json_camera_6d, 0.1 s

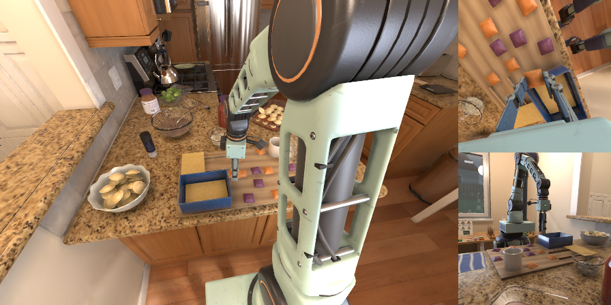R 22 71 674, 0 69 72, -6 72 -69, 42. Base. Camera 1553, 0 -73 -68
{"arm": {"position": [0.022, 0.071, 0.674], "rotation": [0.998, 0.048, -0.039, -0.061, 0.719, -0.692], "gripper": 0.042}, "base": [0.000, 0.000, 0.000]}

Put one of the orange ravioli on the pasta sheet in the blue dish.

{"arm": {"position": [-0.031, 0.073, 0.658], "rotation": [1.000, 0.000, 0.013, 0.008, 0.755, -0.655], "gripper": 0.040}, "base": [0.000, 0.000, 0.000]}
